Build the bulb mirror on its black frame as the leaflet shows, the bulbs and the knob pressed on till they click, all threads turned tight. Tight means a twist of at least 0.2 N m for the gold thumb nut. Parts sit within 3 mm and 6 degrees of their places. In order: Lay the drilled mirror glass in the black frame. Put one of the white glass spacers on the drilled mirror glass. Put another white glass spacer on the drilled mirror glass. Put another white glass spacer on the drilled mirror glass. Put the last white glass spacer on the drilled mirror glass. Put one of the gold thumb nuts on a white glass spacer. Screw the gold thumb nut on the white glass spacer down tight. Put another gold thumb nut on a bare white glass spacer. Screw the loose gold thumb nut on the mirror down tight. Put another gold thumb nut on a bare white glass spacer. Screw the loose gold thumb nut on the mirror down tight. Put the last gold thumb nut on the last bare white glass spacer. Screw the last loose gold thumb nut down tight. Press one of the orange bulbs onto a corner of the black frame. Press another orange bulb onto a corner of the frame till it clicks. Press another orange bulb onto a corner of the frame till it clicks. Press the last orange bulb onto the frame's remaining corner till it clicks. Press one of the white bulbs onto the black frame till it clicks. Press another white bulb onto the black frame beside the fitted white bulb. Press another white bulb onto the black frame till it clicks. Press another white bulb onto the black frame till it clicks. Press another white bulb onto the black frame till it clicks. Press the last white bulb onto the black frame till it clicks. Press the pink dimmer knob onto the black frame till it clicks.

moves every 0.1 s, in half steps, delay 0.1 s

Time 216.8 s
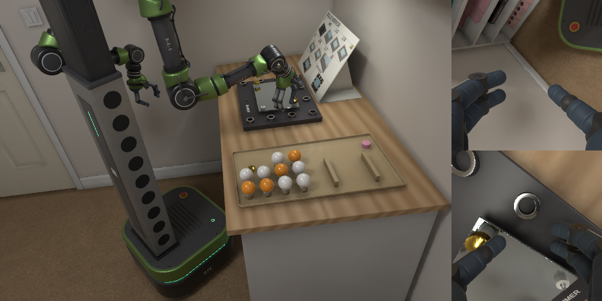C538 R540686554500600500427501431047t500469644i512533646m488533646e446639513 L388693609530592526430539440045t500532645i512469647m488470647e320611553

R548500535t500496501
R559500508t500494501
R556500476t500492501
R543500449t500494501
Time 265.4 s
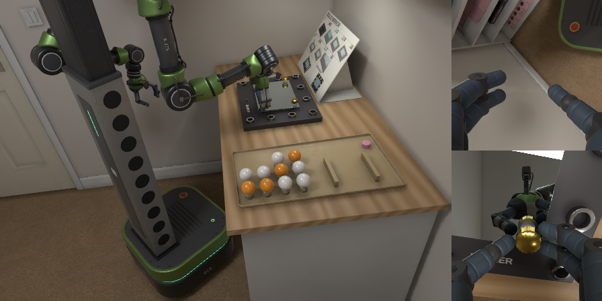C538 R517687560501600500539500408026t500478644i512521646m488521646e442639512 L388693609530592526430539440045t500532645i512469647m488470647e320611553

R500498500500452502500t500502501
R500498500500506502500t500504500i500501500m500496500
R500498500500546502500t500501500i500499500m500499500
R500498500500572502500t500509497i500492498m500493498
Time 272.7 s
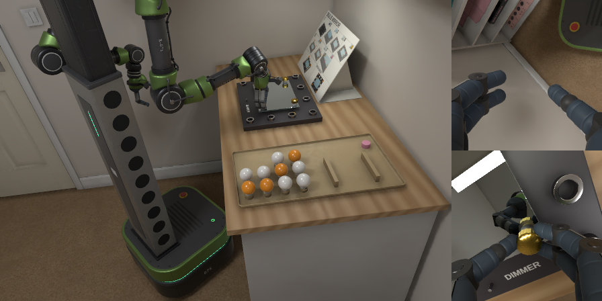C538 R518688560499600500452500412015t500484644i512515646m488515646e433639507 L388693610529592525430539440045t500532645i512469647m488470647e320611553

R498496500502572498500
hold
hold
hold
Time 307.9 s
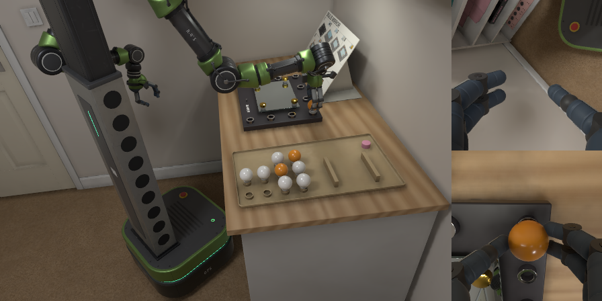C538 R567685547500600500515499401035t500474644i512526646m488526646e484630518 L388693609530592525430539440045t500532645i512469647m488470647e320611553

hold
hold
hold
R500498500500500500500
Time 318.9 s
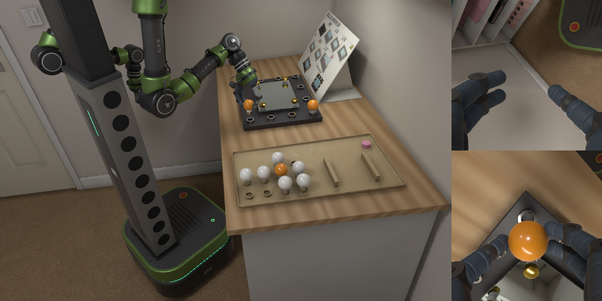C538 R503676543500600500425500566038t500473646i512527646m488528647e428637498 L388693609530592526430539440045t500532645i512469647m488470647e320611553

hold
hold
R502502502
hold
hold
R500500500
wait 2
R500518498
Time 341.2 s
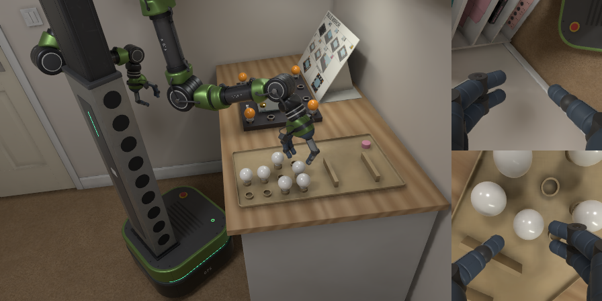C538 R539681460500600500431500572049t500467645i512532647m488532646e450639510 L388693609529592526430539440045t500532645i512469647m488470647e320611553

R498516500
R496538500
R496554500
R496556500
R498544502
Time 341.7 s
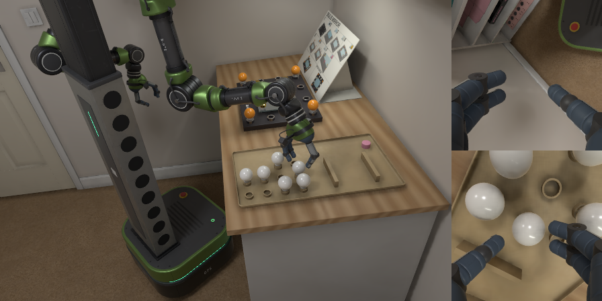C538 R539685460500600500431500572049t500466645i512532647m488532646e450639510 L388693609529592526430539440045t500532645i512469647m488470647e320611553

hold
hold
Rt500501500i500498500m500499500
Rt500505500i500495500m500495500
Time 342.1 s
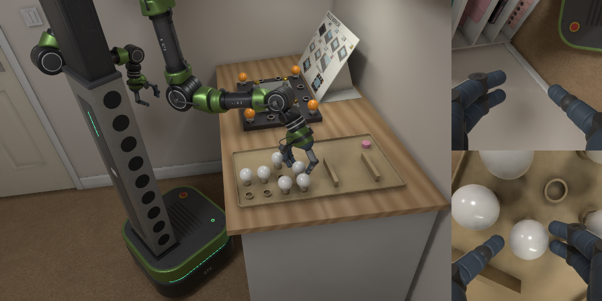C538 R539691460500600500431500572049t500467645i512532647m488532646e449639510 L388693609529592526430539440045t500532645i512469647m488470647e320611553

hold
Ri500495500m500495500
Rt500504500i500495500m500495500
Rt500499500i500495500m500495500
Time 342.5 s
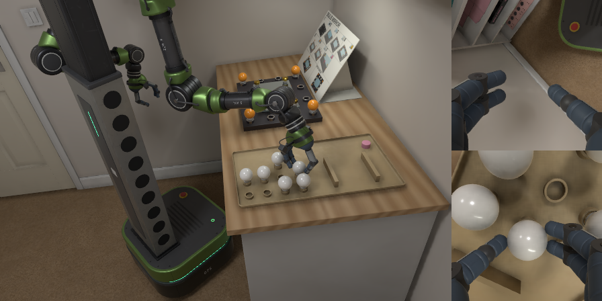C538 R539691461500600500431500572040t500471645i512527647m488528646e449639510 L388693609529592526430539440045t500532645i512469647m488470647e320611553

Rt500502500i500498500m500499500
Rt500506499i500497499m500497499
Rt500511497i500495498m500496498
Rm500495498
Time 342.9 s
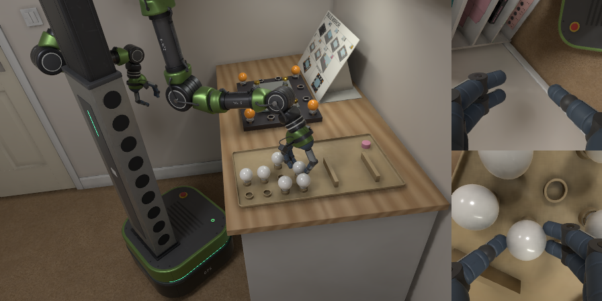C538 R539691461500600500431500572038t500472645i512526647m488527646e449639510 L388693609529592526430539440045t500532645i512469647m488470647e320611553

Rt500509498i500493498m500493499
Ri500492498
hold
Rm500492498
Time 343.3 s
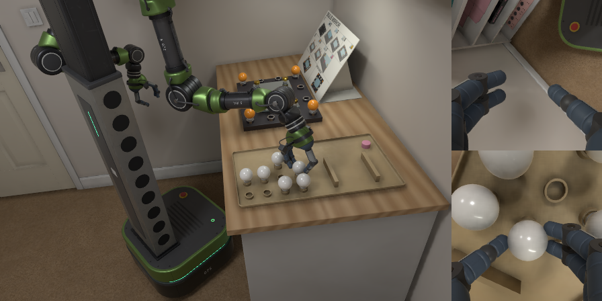C538 R539691461500600500431500572037t500473645i512526647m488527647e449639510 L388693609529592526430539440045t500532645i512469647m488470647e320611553

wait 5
R498498502
hold
hold
hold
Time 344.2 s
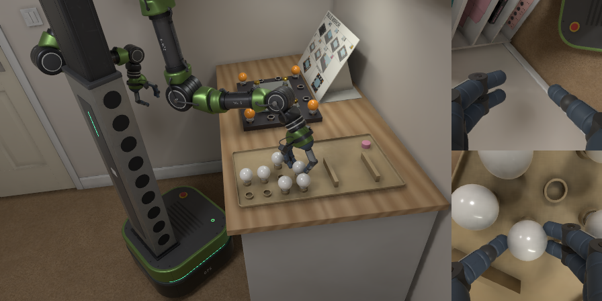C538 R539691461500600500431500572037t500472645i512526646m488526647e449639510 L388693609529592526430539440045t500532645i512469647m488470647e320611553

R500468500
R498438504500498500500t500507499i500494499m500494499
R497414526500494500500t500506499m500495499
R492408557500486500500i500495499
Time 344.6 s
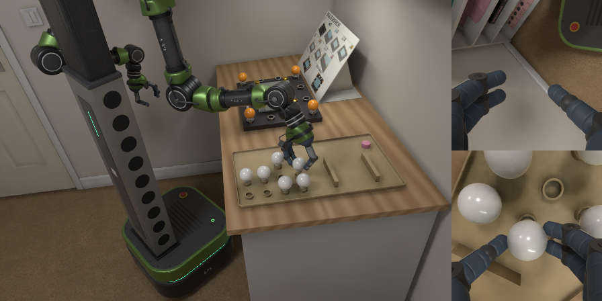C538 R539684461500600500430500571037t500472645i512526647m488527647e449639510 L388693609529592526430539440045t500532645i512469647m488470647e320611553

R488424598500476502500t500506499
R484444632500468502500
R481468659500462502500t500505499i500496499m500496499
R478482673500460500500
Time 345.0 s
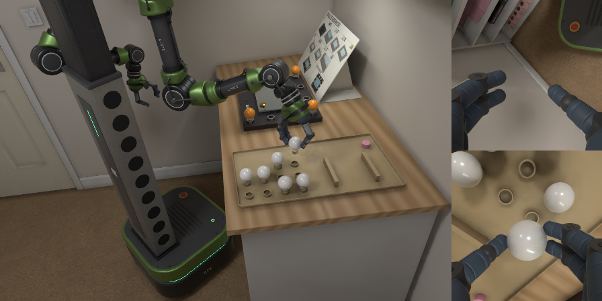C538 R537673479500600500420500560037t500472645i512526647m488527647e443639513 L388693609529592526430539440045t500532645i512469647m488470647e320611553

R477492681502458500500
R477498683502456500500
R477500683502456500500
R478500685502456500500
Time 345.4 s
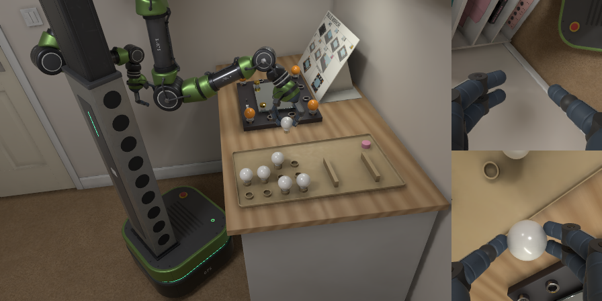C538 R534672504500600499410500543038t500472645i512526647m488527647e436639513 L388693609529592526430539440045t500532645i512469647m488470647e320611553

R478500685502456500500
R478500685504456502500
R478500685504456502500
R478500685504456502500
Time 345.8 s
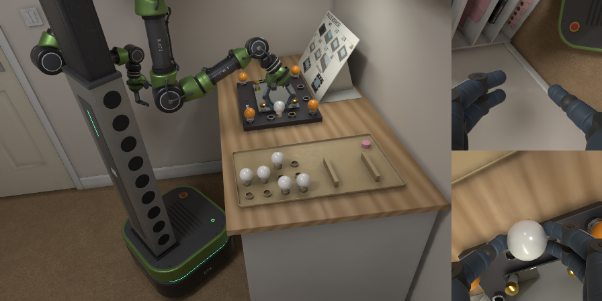C538 R531672533500600499402500521038t500472645i512526647m488527647e434639510 L388693609529592526430539440045t500532645i512469647m488470647e320611553

R478500685502456500500
R478500685502456500500
R478500687502456500500
R480500687502454502500
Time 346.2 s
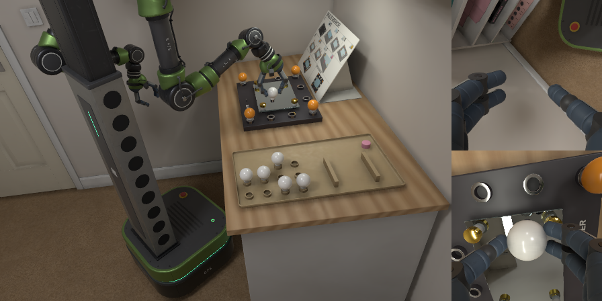C538 R528672561500600499400500497038t500472645i512526647m488527647e442639511 L388693609529592526430539440045t500532645i512469647m488470647e320611553

R480500687502454502500
R478498687502456502500
R478498687502456500500
R478498685504456500500
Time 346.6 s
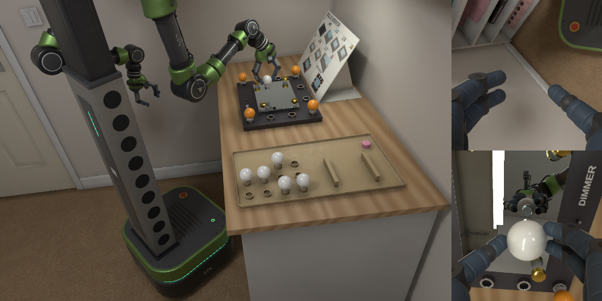C538 R524672594500600499404499470038t500472645i512526647m488527647e454638525 L388693610529592526430539440045t500532645i512469647m488470647e320611553

R479498683504456500500
R480500673502458500500
R483510643502466500500
R487518608502474500500
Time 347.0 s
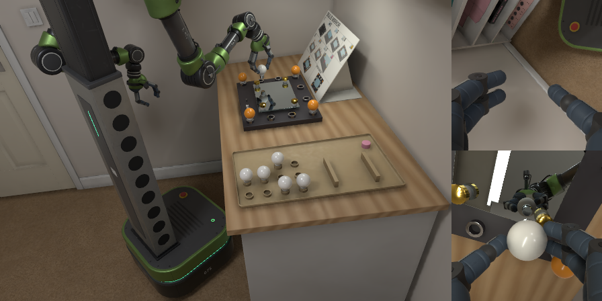C538 R521673621500600499413500450038t500472645i512526647m488527647e461634540 L388693610529592525430539440045t500532645i512469647m488470647e320611553

R491518563
R495512533
hold
hold
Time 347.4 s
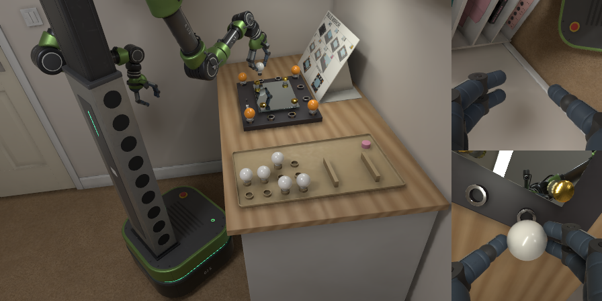C538 R520675629500600500417500445038t500472645i512526647m488527647e463632545 L388693610529592525430539440045t500532645i512469647m488470647e320611553

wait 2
R500498498
hold
R500498496
R500498496
R500498496
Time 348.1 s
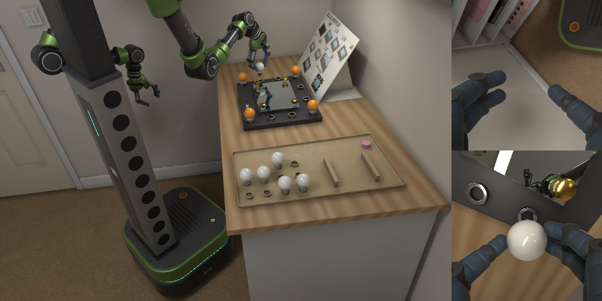C538 R520675629500600500417500444038t500472645i512526647m488527647e463632545 L388693610529592525430539440045t500532645i512469647m488470647e320611553

hold
hold
R500520498
R500540496
R500548496
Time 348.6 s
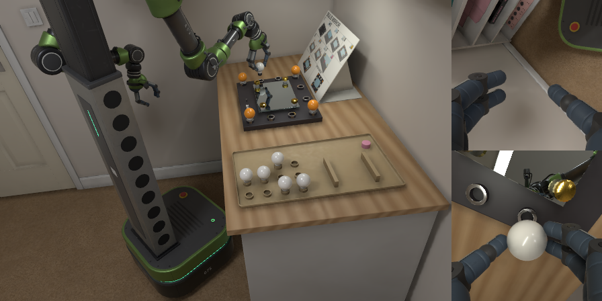C538 R520677629500600500417500444038t500472645i512526647m488527647e463632545 L388693610529592525430539440045t500532645i512469647m488470647e320611553

R500540496
R500524498
hold
hold
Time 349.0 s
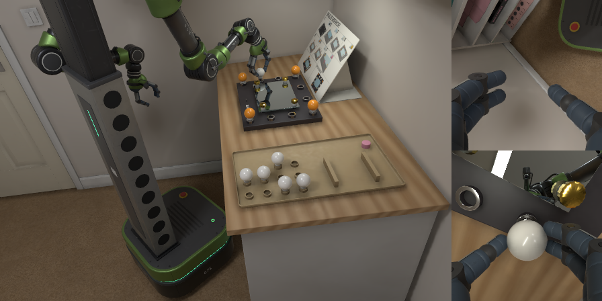C538 R520683629500600500417500444038t500472645i512526647m488527647e462632544 L388693610529592525430539440045t500532645i512469647m488470647e320611553

hold
hold
Rt500508498i500494499m500494499
R500504498t500516495i500488497m500487497
R500508498t500526490i500480494m500480494
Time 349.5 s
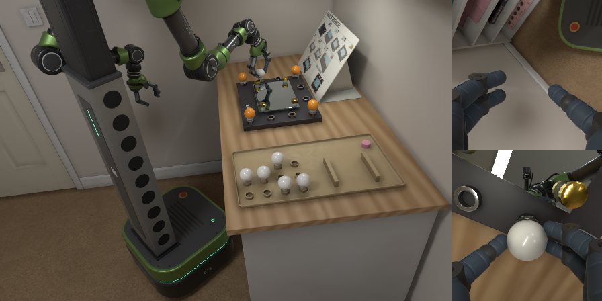C538 R520683629500600500417500444037t500472645i512526647m488527647e462632544 L388693610529592525430539440045t500532645i512469647m488470647e320611553

R500512498t500527489i500478493m500478493
R500514498t500527489m500478492
R500514498t500526490m500477492
R500514498i500477492
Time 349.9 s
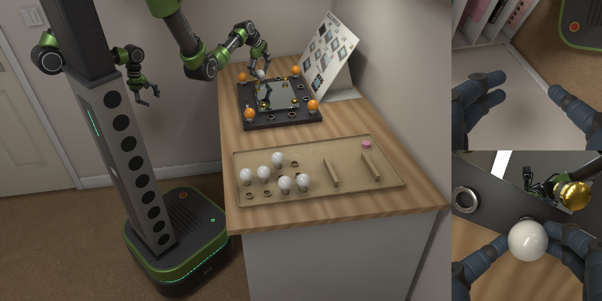C538 R520685629500600500417500444035t500474644i512526647m488526646e462632544 L388693610529592525430539440045t500532645i512469647m488470647e320611553

R498516498
R498520498
R498526498
R500530498
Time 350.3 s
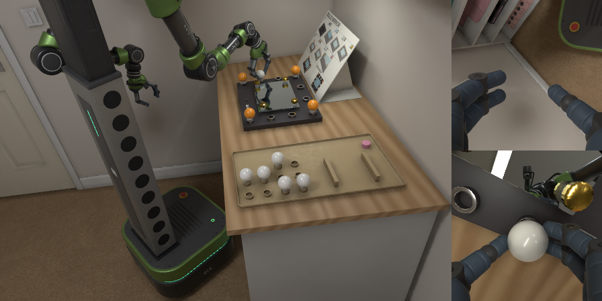C538 R520685629500600501417501444035t500474644i512525646m488526646e463632544 L388693609530592526430539440045t500532645i512469647m488470647e320611553

R500534498i500478493m500478493
hold
R500500498
R500500498
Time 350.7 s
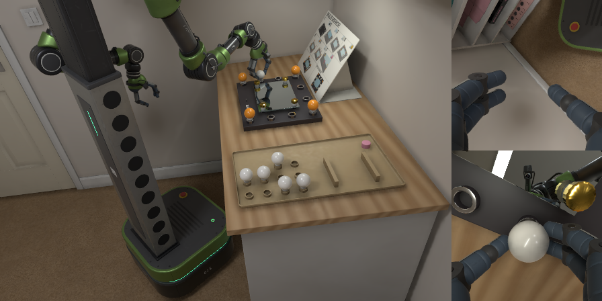C538 R520686629501600501417501444034t500475644i512526646m488526646e463632545 L387693609530592526430539440045t500532645i512469647m488470647e320611553

hold
hold
hold
hold
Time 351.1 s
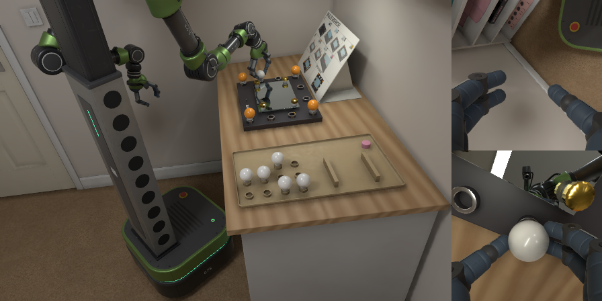C538 R520686629500600500417500444035t500475644i512526646m488526646e463632544 L388693610530592525430539440045t500532645i512469647m488470647e320611553

R500498498
hold
hold
hold
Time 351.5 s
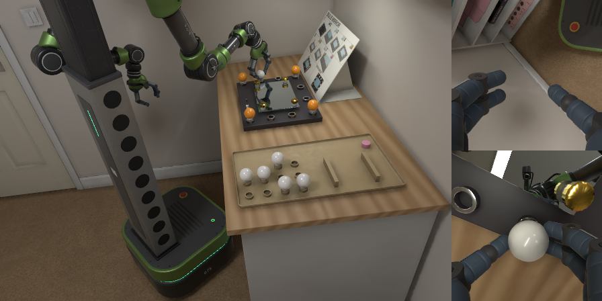C538 R520686629500600500417500444035t500475644i512526646m488526646e463632544 L388693610529592525430539440045t500532645i512469647m488470647e320611553

Rt500516495i500486496m500486496
Rt500503500i500497500m500498500
Rt500499500i500501500m500501500
Rt500498500i500502500m500502500
Rt500497500i500503500m500503500
Rt500494500i500506500m500505500
Rt500493501i500507500m500506500
Rt500495501i500505500m500504500
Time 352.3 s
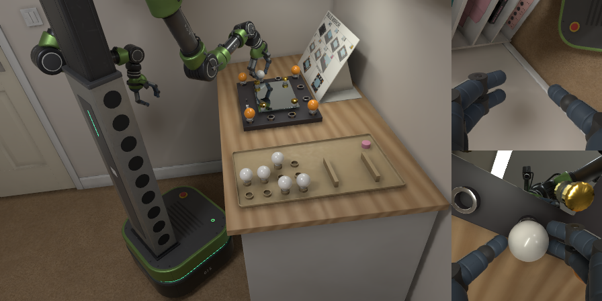C538 R521685629500600500417500444045t500469644i512531647m488531647e463632544 L388693610529592525430539440045t500532645i512469647m488470647e320611553

Ri500502500
Rt500499500
R498490498
R498466498
R497444494t500501500i500499500m500499500
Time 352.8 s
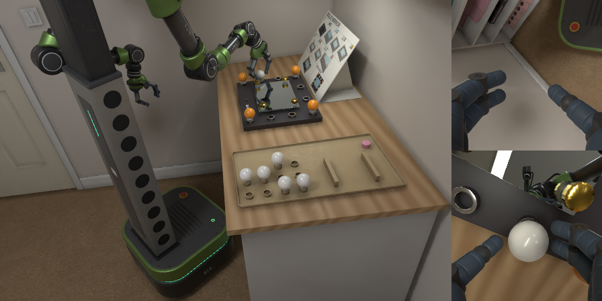C538 R521685629500600500417500444052t500465645i512534647m488534647e462632544 L388693610529592525430539440045t500532645i512469647m488470647e320611553

R501432486500502500500t500508499i500494499m500494499
R502438464500508500500t500502500i500498500m500498500
R506458427500518502500t500510498i500492499m500492499
R512476388500526502500t500497501i500501501m500501501
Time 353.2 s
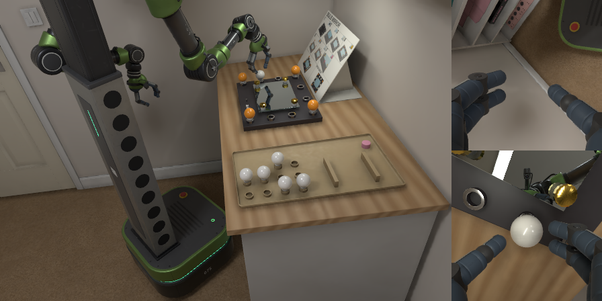C538 R521676627500600500416500445045t500469645i512531646m488531646e462632543 L388693610529592525430539440045t500532645i512469647m488470647e320611553

R515490354500534502500
R516496333498540500500
R518498325498542500500i500502500m500502500
R517500321498544500500
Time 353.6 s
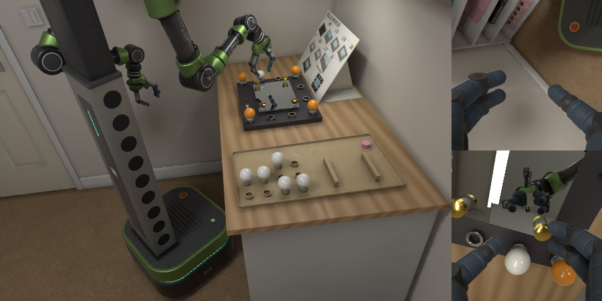C538 R523674604499600501407500462047t500467646i512531647m488531647e456637528 L388693610530592525430539440045t500532645i512469647m488470647e320611553

R517500321498544500500
R517500321498544500500
R517500321498544500500
R519500319498544500500
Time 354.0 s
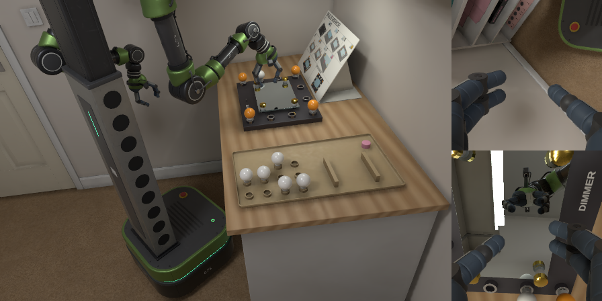C538 R526674576499600501401500485048t500467646i512532647m488532647e447639515 L388693610530592525430539440045t500532645i512469647m488470647e320611553

R519500319498544500500
R519500321498544498500
R519500321498544498500
R519502321498544498500
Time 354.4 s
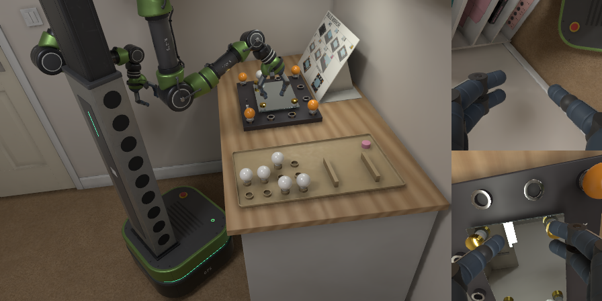C538 R529674552499600501400499506048t500467646i512532647m488532647e440639510 L388693609530592525430539440045t500532645i512469647m488470647e320611553

R519502321498544500500
R517502321496544500500
R519500319496544500500
R519500319496544500500
